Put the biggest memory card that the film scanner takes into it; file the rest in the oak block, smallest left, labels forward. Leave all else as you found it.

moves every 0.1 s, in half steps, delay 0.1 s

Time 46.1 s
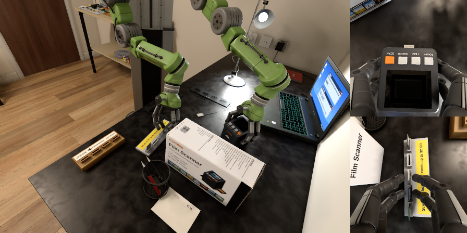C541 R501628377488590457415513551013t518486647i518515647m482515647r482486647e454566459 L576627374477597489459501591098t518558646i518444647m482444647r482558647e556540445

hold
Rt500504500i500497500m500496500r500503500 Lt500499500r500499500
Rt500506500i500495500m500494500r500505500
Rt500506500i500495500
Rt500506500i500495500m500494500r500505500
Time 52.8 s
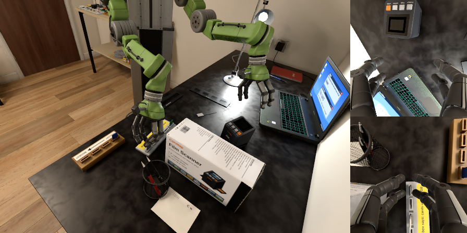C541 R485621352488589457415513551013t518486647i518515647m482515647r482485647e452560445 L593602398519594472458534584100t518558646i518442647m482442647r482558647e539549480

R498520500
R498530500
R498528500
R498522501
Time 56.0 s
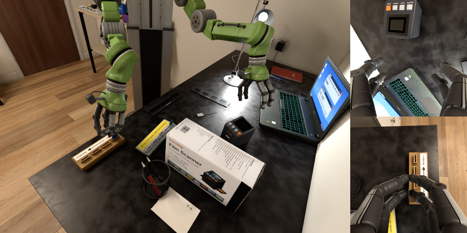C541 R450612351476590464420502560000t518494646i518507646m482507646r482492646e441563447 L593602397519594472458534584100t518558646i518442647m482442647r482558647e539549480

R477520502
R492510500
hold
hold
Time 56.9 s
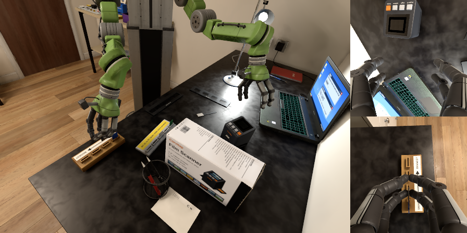C541 R445618351474590465421501561000t518494646i518507646m482507646r482492646e439563447 L593602398519594472458534584100t518558646i518442647m482442647r482558647e539549480

R498526501
R498522501
R500518502
R500510502
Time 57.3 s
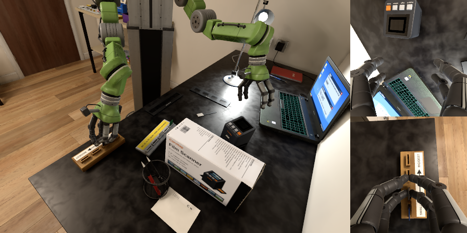C541 R445624351474590465421502561000t518494646i518507646m482507646r482492646e439564447 L593602397519594472458534584100t518558646i518442647m482442647r482558647e539549480

hold
hold
hold
hold
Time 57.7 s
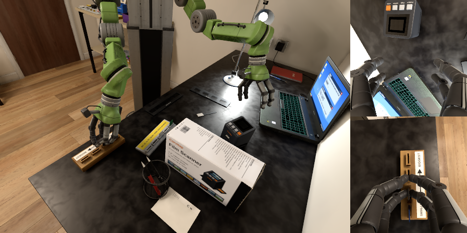C541 R445625351474590465421502561000t518494646i518507646m482507646r482492646e439564447 L593602398519594472458534584100t518558646i518442647m482442647r482558647e539549480

Rt500501499i500497499m500496498r500503498
Rt500497500i500501500m500501499r500499499
Rt500493500i500506500m500506500r500495500
Rt500492501i500507501m500507501r500494501
Rm500506501
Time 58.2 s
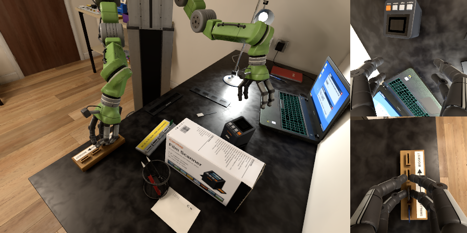C541 R445625351474590465421502561004t518489646i518510646m482510646r482490646e439564447 L593602397519594472458534584100t518558646i518442647m482442647r482558647e539549480

hold
R501488502
R505466505
R523456516500498500500
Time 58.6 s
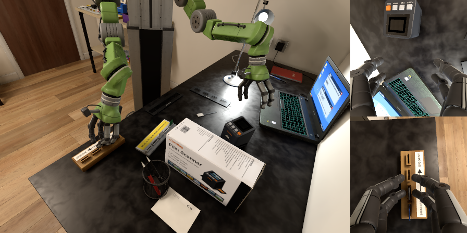C541 R446622351475590464421502561012t518485647i518514647m482514647r482486647e439564448 L593602397519594472458534584100t518558646i518442647m482442647r482558647e539549480

R551456534499496498500
R574468548497496495500
R586480553497496495500
R589490554499494498500
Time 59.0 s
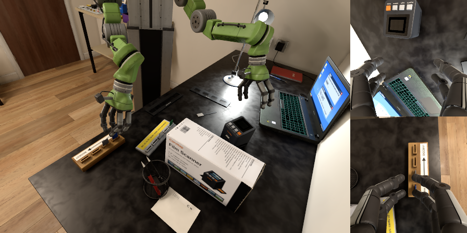C541 R458615359478590462419505559012t518485647i518514647m482515647r482486647e441565452 L593602398519594472458534584100t518558646i518442647m482442647r482558647e539549480

R589494554499494496500
R589498556497496495500
R589500556497494495500
R587502555499494496500
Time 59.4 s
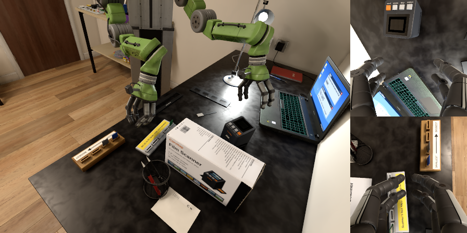C541 R481615372482589459417508555012t518485647i518514647m482515647r482486647e447567460 L593602397519594472458534584100t518558646i518442647m482442647r482558647e539549480

R589502554497494495500
R586506553497496495500
R580514551500496494500
R564522541499496496500
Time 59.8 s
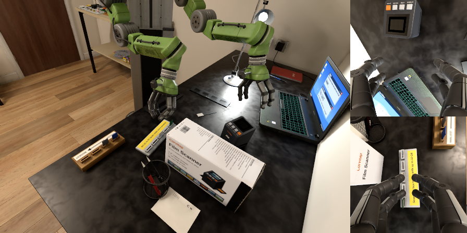C541 R498616382485589457416511552012t518485647i518514647m482515647r482486647e451566462 L593602398519594472458534584100t518558646i518442647m482442647r482558647e539549480

R535530523499496498500
R514526510
hold
R498500501
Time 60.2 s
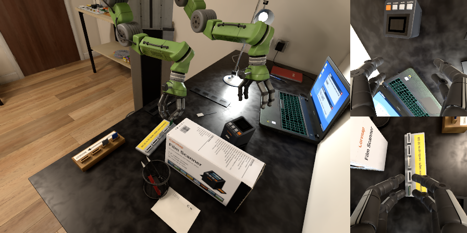C541 R506621386487589456415513551012t518485647i518514647m482515647r482486647e454566463 L593602397519594472458534584100t518558646i518442647m482442647r482558647e539549480

R496500501500500498500
R498500501
hold
R500506502
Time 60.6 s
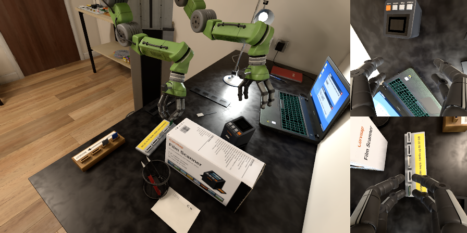C541 R505622387488589457415513551012t518485647i518514647m482515647r482486647e454566463 L593602398519594472458534584100t518558646i518442647m482442647r482558647e539549480

R500520498
R500530498
R500528500
R500520502
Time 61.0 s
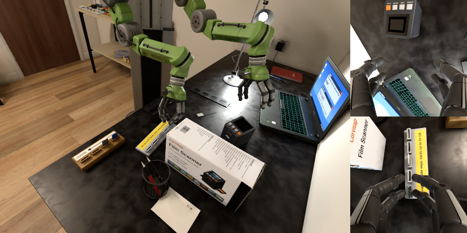C541 R506627386488589457415513551012t518485647i518514647m482515647r482486647e454566463 L593602398519594472458534584100t518558646i518442647m482442647r482558647e539549480

hold
R498500501
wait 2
R498500501t500506500i500495500m500495500r500506500
hold
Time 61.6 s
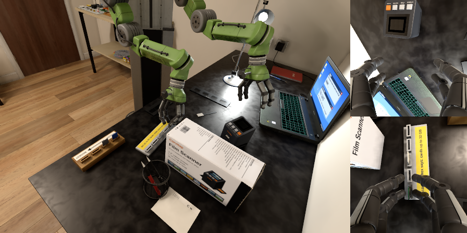C541 R506628386488589457415513551012t518485647i518514647m482514647r482486647e454566463 L593602398519594472458534584100t518558646i518442647m482442647r482558647e539549480

Rt500506500i500495500m500494500r500506500
Rt500506500i500494500m500494500r500506500
R498486501i500495500m500494500
R498464501t500502499i500497498m500496498r500504498
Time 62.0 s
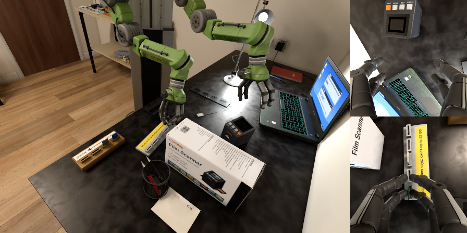C541 R506628386488589457415513551000t518493647i518508647m482509647r482493647e454566463 L593602398519594472458534584100t518558646i518442647m482442647r482558647e539549480

R484444492502502500500t500504497i500493496m500492495r500509495
R463432476501502502500t500502498i500496497m500495497r500505497
R440440462501504502500m500496498
R422458451503504505500
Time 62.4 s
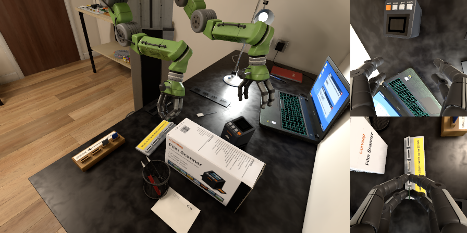C541 R501616382487589457415512551000t518494646i518507646m482508646r482493647e452566461 L593602398519594472458534584100t518558646i518442647m482442647r482558647e539549480

R411476446503504505500
R409488444503506505500
R409494444503506505500
R409498444501504504500
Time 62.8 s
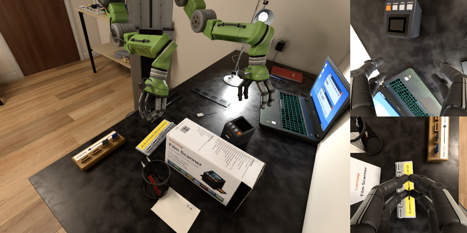C541 R484612372483590460417509554000t518494646i518507646m482508646r482493647e448565458 L593602397519594472458534584100t518558646i518442647m482442647r482558647e539549480

R409498444501504504500
R409498444503504505500
R409498444503504505500
R409500446500506506500
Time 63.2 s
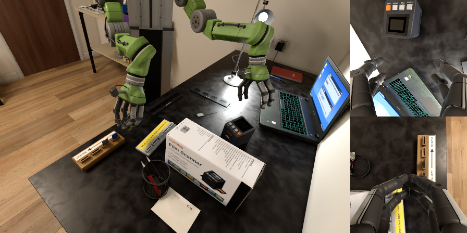C541 R464612359479590463418505557000t518494646i518507646m482508646r482493647e444564452 L593602398519594472458534584100t518558646i518442647m482442647r482558647e539549480

R413502447500506506500
R416502448501504504500
R432508458
R456520476500502502500
